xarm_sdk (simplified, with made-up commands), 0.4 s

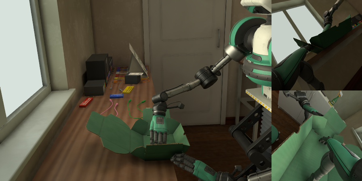R 485 -10 764, 11 1 -99, 3 100 2, 96, tips 13 -28 113, 21 121 115, 4 123 114, -12 123 111, -29 119 91. L 408 164 726, 69 -41 -60, -53 29 -80, 96, tips 15 36 106, 20 -128 109, 4 -131 108, -13 -131 104, -30 -123 86. Base. Camera 572 1081 1371, 1 -96 -30, -100 0 -5
right.set_servo_cartesian([485.0, -9.6, 763.7, 179.0, 6.0, 178.1])
right.set_gripper_position(850)
right.move_thumb(13.5, -28.4, 113.3)
right.move_index(20.6, 120.8, 114.6)
right.move_middle(3.6, 122.9, 114.4)
right.move_ring(-12.3, 122.9, 111.3)
right.move_little(-28.8, 118.6, 90.7)
left.set_servo_cartesian([408.3, 164.0, 725.6, -127.1, -0.6, -120.1])
left.set_gripper_position(850)
left.move_thumb(15.1, 36.2, 106.3)
left.move_index(20.3, -127.7, 108.6)
left.move_middle(3.9, -130.5, 108.1)
left.move_ring(-12.7, -130.7, 104.5)
left.move_little(-30.2, -122.8, 86.2)
base.move(0.0, 0.0, 0.0)

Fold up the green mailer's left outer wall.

right.set_servo_cartesian([483.4, -12.0, 752.4, 178.9, 5.4, 178.2])
right.move_thumb(14.8, -27.1, 113.9)
right.move_index(20.7, 120.1, 115.0)
right.move_middle(3.9, 121.6, 115.7)
right.move_ring(-12.3, 123.0, 111.3)
right.move_little(-28.8, 118.5, 90.7)
left.set_servo_cartesian([412.9, 126.4, 738.3, -129.6, -0.9, -129.7])
left.move_thumb(15.1, 36.3, 106.2)
left.move_index(21.8, -131.5, 105.6)
left.move_middle(3.9, -129.9, 107.7)
left.move_little(-31.0, -124.9, 83.1)
base.move(0.0, 0.1, 0.0)
